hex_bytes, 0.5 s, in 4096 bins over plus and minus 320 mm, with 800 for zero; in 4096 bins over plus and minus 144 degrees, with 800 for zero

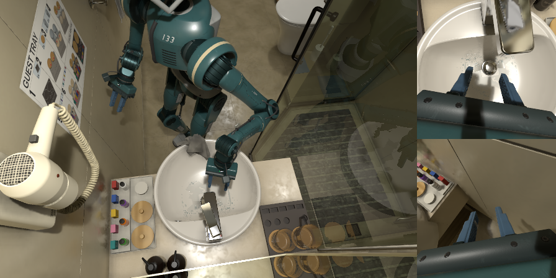R -370 930 580, -42 74 -53, -79 0 62, 35. L 68 960 244, -9 90 -43, -98 0 19, 53. Base. Camera 1912, 3 91 42, 100 -3 0

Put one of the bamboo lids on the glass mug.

800800800800800800AE28EFB3C8A47A87F08BCABE800800800
